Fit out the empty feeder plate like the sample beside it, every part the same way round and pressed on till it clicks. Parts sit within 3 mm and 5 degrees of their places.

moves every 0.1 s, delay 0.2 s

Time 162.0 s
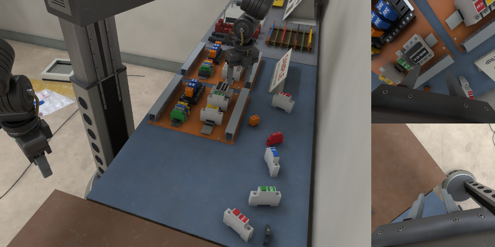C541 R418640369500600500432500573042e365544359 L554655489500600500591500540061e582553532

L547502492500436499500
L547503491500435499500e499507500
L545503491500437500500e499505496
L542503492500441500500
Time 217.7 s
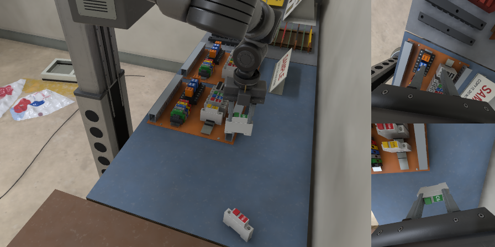C541 R542644424501600500598499481044e517543374 L550640589499600500599500484039e528545639

R478500570500508500500
R481500559501507500500e521508552
R486502544501505500500e514506541
R490505532501503500500e509507532
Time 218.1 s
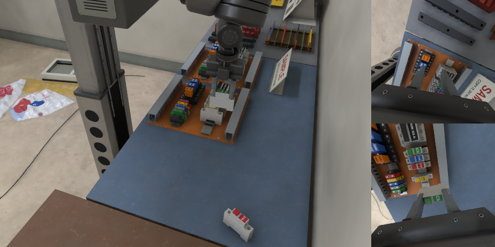C541 R532644453500600499595500470044e530548396 L550641589499600500599501484039e528545639

R494508517500502500500
R497510507
R499507502
R500504500
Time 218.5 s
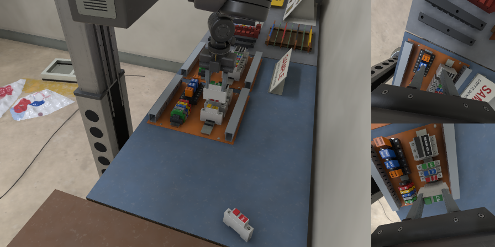C541 R528646464500600500594500466044e534551410 L550640589499600500599500484039e528544639

hold
hold
R500500500
hold
hold
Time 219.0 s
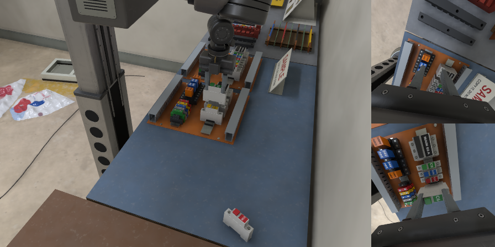C541 R528648465500600500594500466044e534553411 L550640589499600500599500484039e528544639

R500504500
R500508500
R499512500
R500515500
R500523500
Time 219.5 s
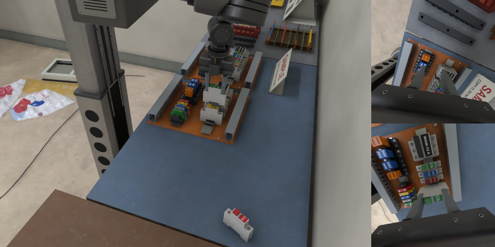C541 R529650465500600500594500466044e534554411 L550640589499600500599500484039e528544639

R500529500
R499528500
R500521500
R500513500
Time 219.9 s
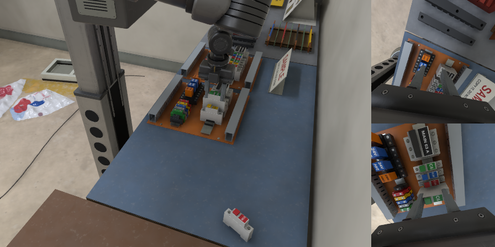C541 R529658465500600500594500466044e533561411 L550640589499600500599500484039e528544639

R500509500
R499508500
R500509500
R500509500
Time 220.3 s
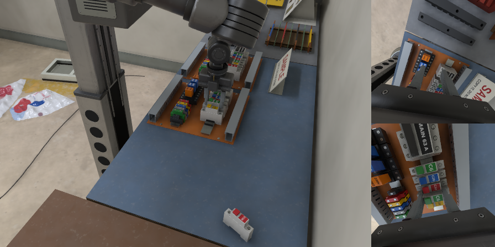C541 R529665465500600500594500466044e532567412 L550640589499600500599500484039e528544639

R500510500e500504501
R500512500
R500514500
R500514500
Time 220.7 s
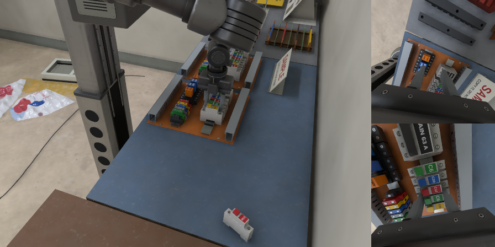C541 R529667465500600500594500466044e531568412 L549640589500600500599500484039e528544639

R500513500
R500506500
R500499500
R500498500
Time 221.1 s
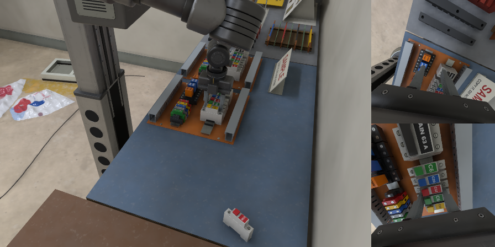C541 R529667465500600500594500466044e531568412 L549640589500600500599500484039e528545639

hold
hold
hold
hold
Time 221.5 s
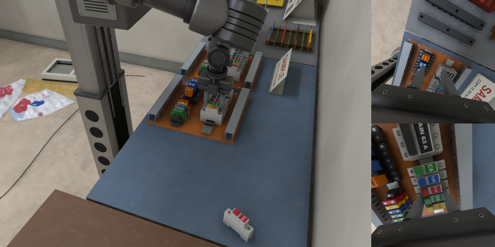C541 R529667465500600500594500466044e531568412 L550640589499600500599501484039e528545639

R500500500500500500500
hold
hold
hold
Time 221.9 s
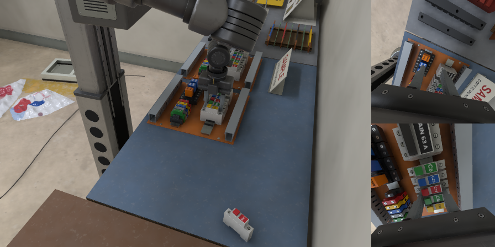C541 R529667465500600500594500466044e531568412 L550640589499600500599500484039e528545639

R500500500500500500512
hold
hold
hold
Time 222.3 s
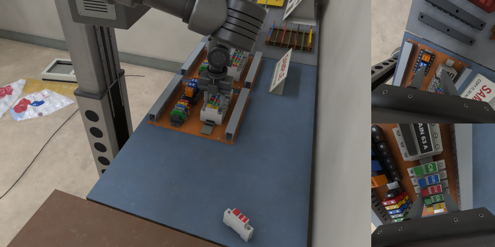C541 R529667465500600500594500466045e531568412 L550640589499600500599500484039e528545639

R499497500
R500492500
R500483499
R501472497
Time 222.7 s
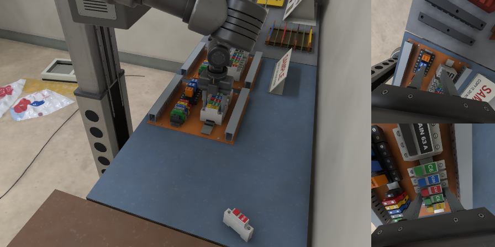C541 R529667465500600500594500466056e531568412 L550640589499600500599500484039e528545639

R500469492500501500505
R501479482500502500500
R501492469500504500500
R502499454500506500500
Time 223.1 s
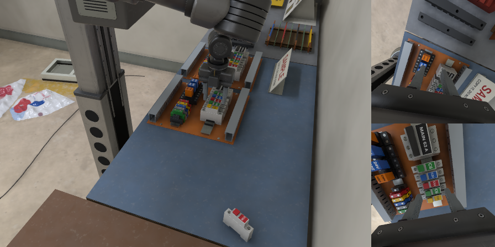C541 R529658464500600500594500466056e533561410 L550640589499600500599500484039e528545639

R504500440500507500500e479491446
R505500427500508500500e471488438
R505500419500509500500e462486432
R504500416500510500500
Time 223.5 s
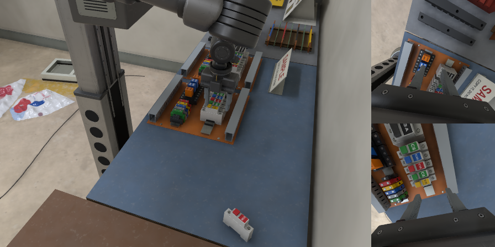C541 R530656448500600500591500459061e528558394 L550641589499600499599500484039e528545639

R505500414500510500500
R505502414500510500500
R505503414500510500500e454491458
R505503414499510500500e459492467
